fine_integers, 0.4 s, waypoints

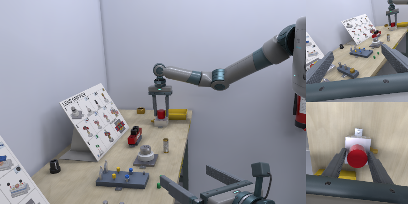R 674 -503 65, 0 0 -100, 98 -20 0, 57. L 578 428 200, 56 -83 -7, -83 -55 -11, 128. Base. Camera 615 1040 551, 7 -96 -26, -100 -6 -5
67416,-50290,6542,-24373,-19810,-4,5741,57793,42827,19961,16717,-10111,16517,12800,0,0,0

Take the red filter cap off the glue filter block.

67437,-50316,6540,-23775,-20523,8,3614,57808,42814,19961,16711,-10118,16528,12800,2,-3,1
